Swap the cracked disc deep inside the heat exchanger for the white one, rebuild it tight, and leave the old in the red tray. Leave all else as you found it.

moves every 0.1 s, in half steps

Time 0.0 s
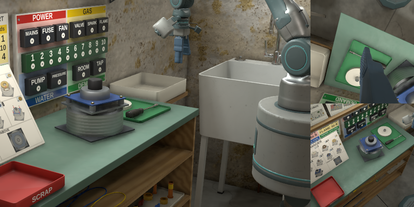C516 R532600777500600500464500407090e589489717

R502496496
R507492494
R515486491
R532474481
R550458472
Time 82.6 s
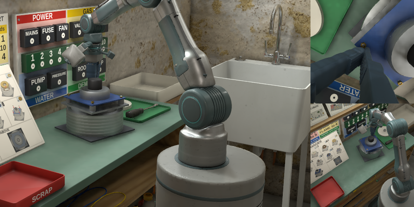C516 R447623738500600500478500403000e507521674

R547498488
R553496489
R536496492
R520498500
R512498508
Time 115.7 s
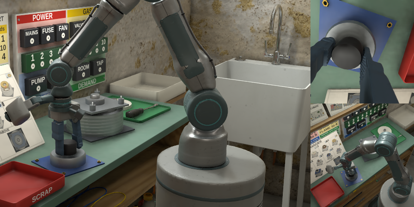C516 R437646625500600500432500427054e503513629

R501502503500500500516
hold
hold
hold
hold
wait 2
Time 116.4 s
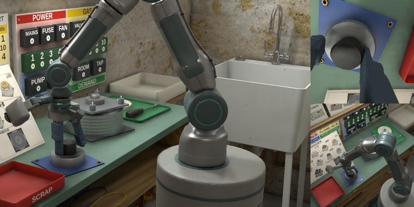C516 R437646625500600500432500427070e503513629

R501488498
R498476495
R496452494
R500430500500498500485
R507414523500488500500
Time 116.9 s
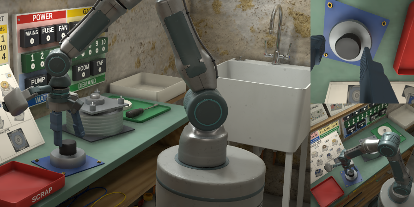C516 R436636625500600500433500426069e508511629

R515412550500474500500
R523430582500458500500
R527452602500448500500
R530468614500442500500
R531470617501442498500
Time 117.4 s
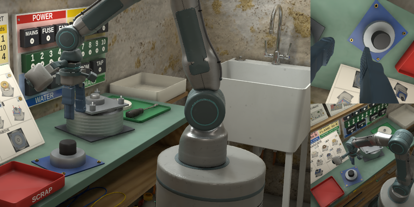C516 R442622647499600499468499405055e521506635

R531470617503442499500
R532470615503440499500
R532474615503440499500
R531478617503440499500
R531484619503440499500
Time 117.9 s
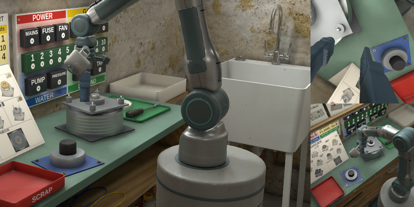C516 R449616676499600499519499402055e526506641

R532486619503440499500
R533490618503440497500
R532490615503442499500
R528492604503446499500
R524492589503454499500
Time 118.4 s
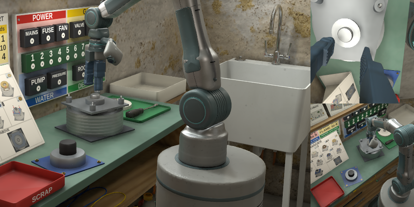C516 R456613701499600498561499421055e524507650

R516494562503468499500
R512496538503480499500
R506498516
hold
R501500498503500499500
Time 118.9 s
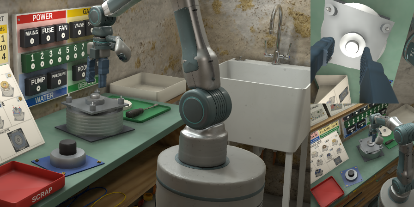C516 R458613711500600499573500432055e523508654

R501498498
hold
R499500497
R495508491
R491520490
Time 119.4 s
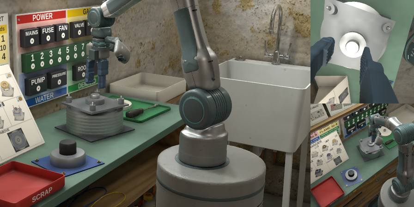C516 R458614710500600500573500432055e522508654

R491534490
R493540495
R496536498
R497528503
R497518503
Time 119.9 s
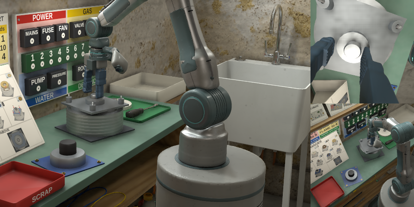C516 R456623710500600500573500432055e518510656

R497510503
hold
hold
R501498498500500500460
R501498498500500500460
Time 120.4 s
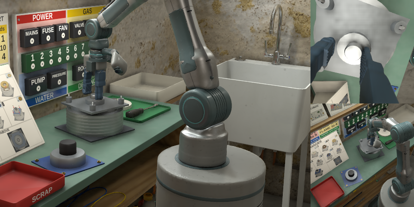C516 R456624710500600500573500432055e517511657

R501498498500500500460
R501498498500500500463
hold
hold
R503488497
R503472497
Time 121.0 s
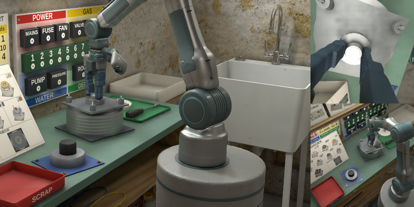C516 R456624710501600500573499432035e517511657

R501448498
R501432498
R501420498
R505420498502502501500
R517430501502514501500
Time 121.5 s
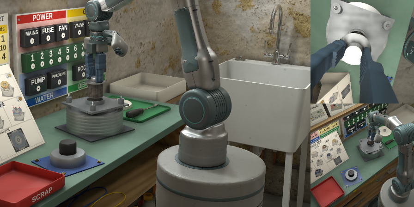C516 R456606710500600500572500431035e523508653

R538446504500528500500
R570468509500552500500
R599488513500574500500
R615500516500586500500
R617506517500588500500
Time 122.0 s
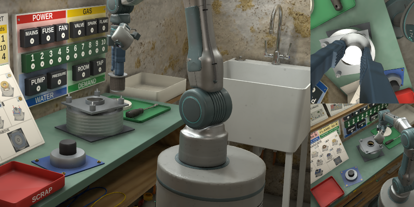C516 R477602714500600500525500403035e534505647

R608524517500584500500
R597546517500576500500
R580572516501562498500
R566590514501550498500
R552600510501538498500
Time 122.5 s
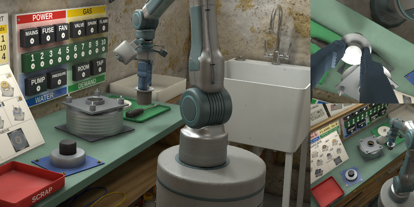C516 R498618718500600499468499405035e539504647

R542598508501530498500
R529584504503520499500
R514570502502512501500
R505550498
R503536499
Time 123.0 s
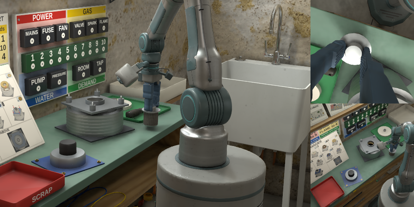C516 R503637719500600500455500410035e535507657

R501522498
R502516496
hold
R501500498500500500520
hold
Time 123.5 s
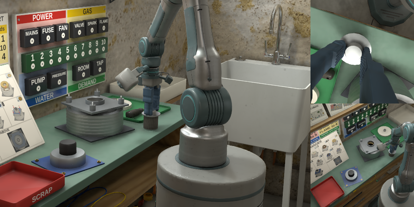C516 R503640719500600500456500410035e533508660

hold
hold
hold
hold
R499490493
R498476490
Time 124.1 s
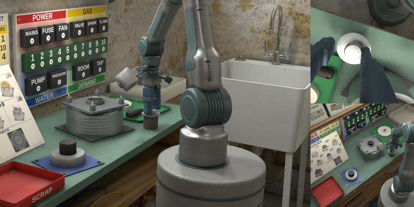C516 R503639719500600500456500410055e533508659

R498448490
R495424491500500500533
R480402491500504500500
R457398488497506501500
R426422480495512502500
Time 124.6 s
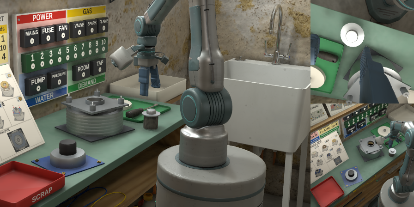C516 R499621717500600500454499411079e538505648

R396458473494516504500
R379484468494518504500
R374494468493518506500
R375498466492518508500
R379500468492518508500
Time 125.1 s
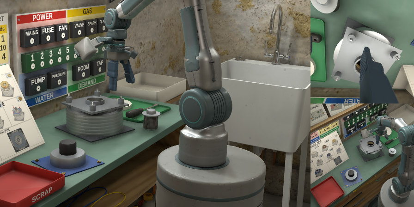C516 R467615709496600494440493421088e529507652

R387500469493516506500
R399502475495514507500
R426504480497510507500
R454504486498508505500
R479502493
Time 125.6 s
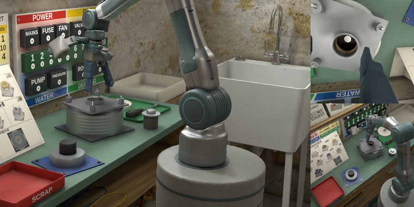C516 R448616705492599491433489427088e519510656

hold
hold
hold
hold
hold
R497506503
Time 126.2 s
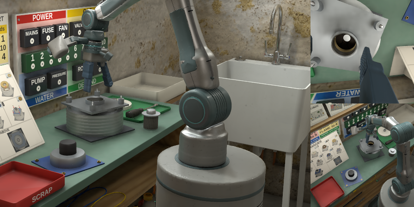C516 R447616705492599491432488427088e518510656

R493516506
R493532506
R497544503
R502544501
R504538502
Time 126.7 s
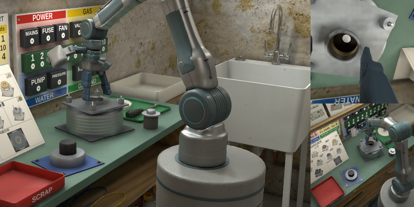C516 R446625706492599491432488427088e514513659

R505526502
R505518502
hold
R504504500500500500472
hold
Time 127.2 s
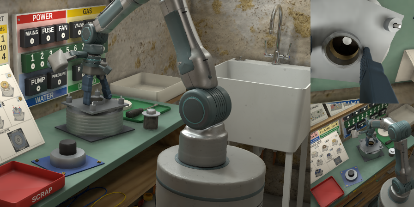C516 R446629707491599491432488428088e513513661

hold
hold
hold
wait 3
R502486501
R502470501
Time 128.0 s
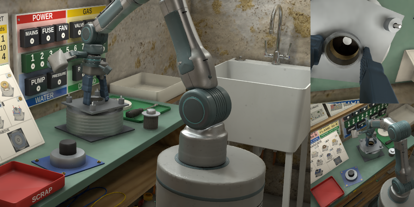C516 R446629707492599491432488428072e513513661

R502442501
R503420499
R501410492
R500416476
R493436442
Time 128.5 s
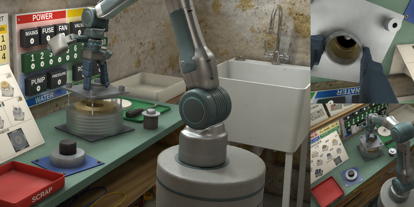C516 R447615706491599491432487428072e519510655

R488462409
R486486384
R485500375
R485504375
R484506373
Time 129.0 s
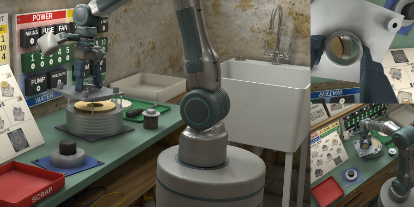C516 R443610678491599491432488428072e525506644

R484508373
R486510373
R485514375
R484518377
R484524379
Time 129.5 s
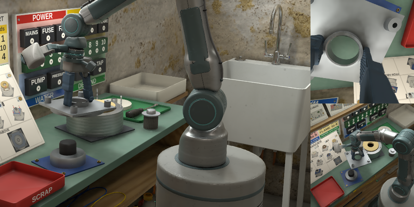C516 R438615647491599492432488428072e526505636

R486530382498498499500
R489538397
R491544417
R495554447
R499560473
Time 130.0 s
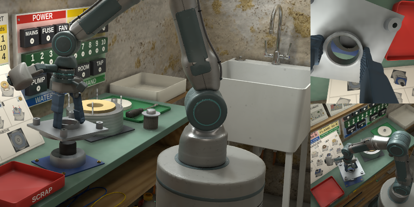C516 R436625625491599491433487427072e518507631

R501566492
R502564501
R503554503
R503538503
R504524502
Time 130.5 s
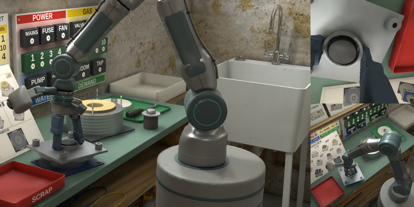C516 R435642623491599490433487427072e508511630

R502514501
hold
R502506501498500504516
hold
hold
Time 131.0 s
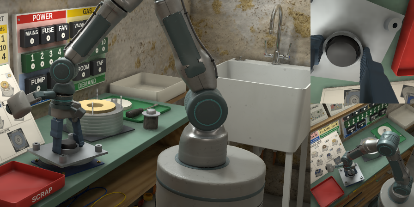C516 R435644623493599493432490427072e506512630

hold
R503500499497500501500
hold
hold
R501490498
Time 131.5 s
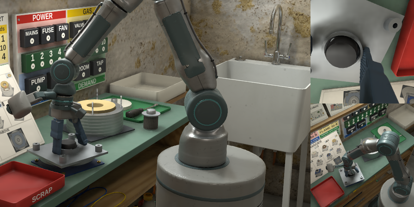C516 R435645623492599491433488427088e506512630

R497476497
R497448497
R502426505500500500476
R511416535
R519420570501500498500
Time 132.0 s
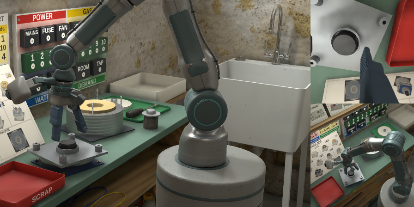C516 R435634623492599492433488427088e514508631

R526438599503500497500
R531458612
R531468619504500495500
R532470621504500495500
R532468621506500496500
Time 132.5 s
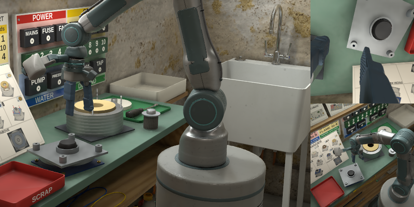C516 R442620651494600493432491427064e524506637

R534472620506500496500
R532478619
R532484621504500495500
R533490624506500496500
R533494624506500496500
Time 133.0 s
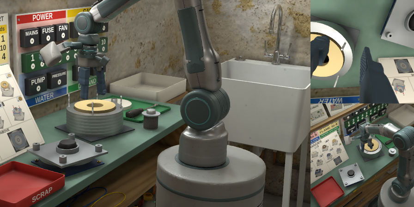C516 R448615678496600495432494427064e525506644

R533498624506502496500
R532502621507502494500
R529502611
R525502596504500495500
R519502570
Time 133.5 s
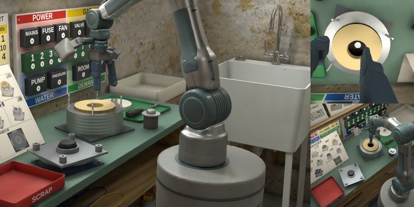C516 R456615710499600498432498427064e521509655

R511504544
R506502520
hold
hold
hold
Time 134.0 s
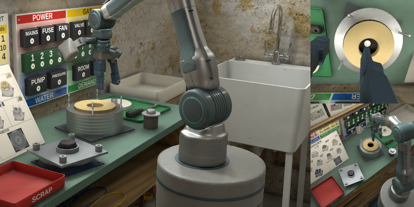C516 R458616716500600499432499427064e520510658

R502498496502500501500
R501500498
R497506501
R491516505
R491534505
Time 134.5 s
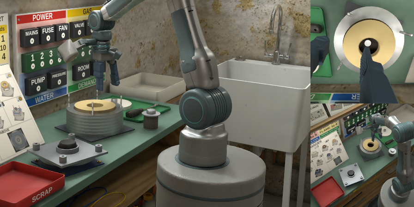C516 R457618717500600500432500427064e519511659

R495552502
R500558500
R503554499
R504544500
R506536501
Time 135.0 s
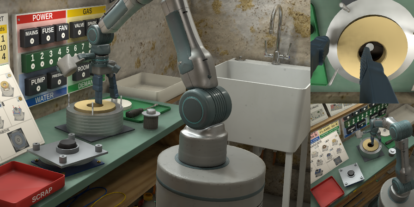C516 R457631718500600500432500427064e514514663

R505524502
R505514502
R504504502
hold
hold
R501498498500500500479
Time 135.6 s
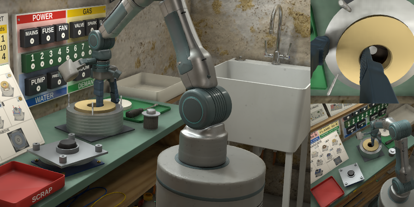C516 R457635719500600500432500427064e513515665

hold
hold
hold
hold
hold
hold
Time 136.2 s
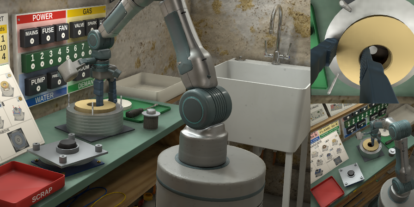C516 R457635719501600501432501427049e513515665

hold
R501490498
R502474496
R501446498
R502426496
R502414495
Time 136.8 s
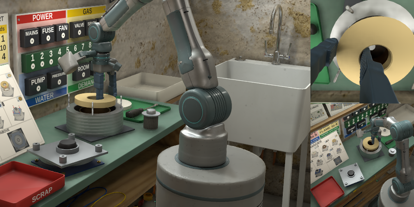C516 R457626719500600500432500427049e516513662

R505418489500498500500
R513432466500494500500
R523452438500490500500
R536478409500484500500
R542498390500482500500
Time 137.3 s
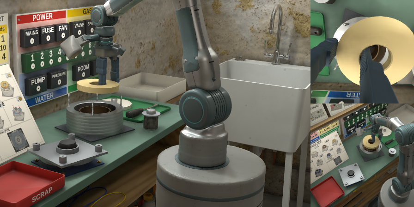C516 R460612710499600500435500424049e526507650

R546512382498480499500
R546514382498480499500
R544526386498482499500
R543542394498484499500
R534572414498486499500
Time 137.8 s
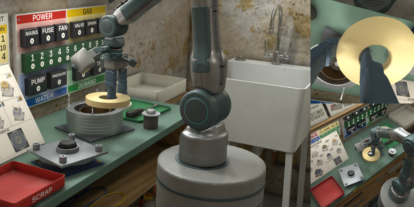C516 R473618679500600501450501413049e540503636

R525594439498490499500
R514608463498494499500
R508604477497496501500
R505590489
R504574495
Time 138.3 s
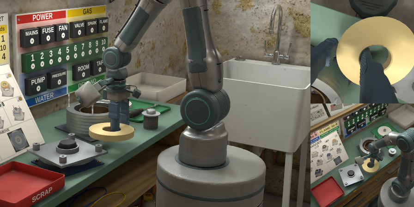C516 R476643670501600500455500411049e528505642

R503554497
R503540497
R501526498
R500518500
R500508500
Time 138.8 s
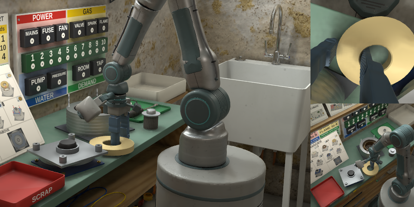C516 R476654670500600500455500411049e519508647

R503502499500500500515
hold
hold
hold
hold
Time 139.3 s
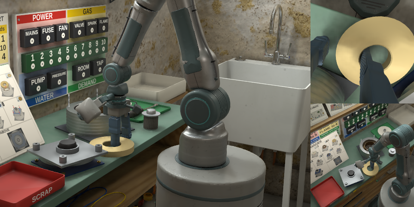C516 R476655670500600500455500411064e519508647

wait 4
R502498501
hold
hold
hold
R498490495
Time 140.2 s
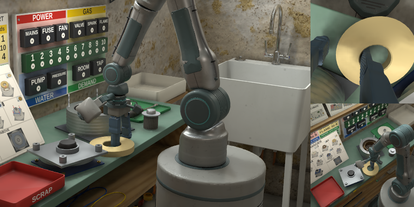C516 R476654670500600500455500411064e519508647

R497476492500500500460
R494450493
R494426499
R486402511500504500500
R480390522500506500500
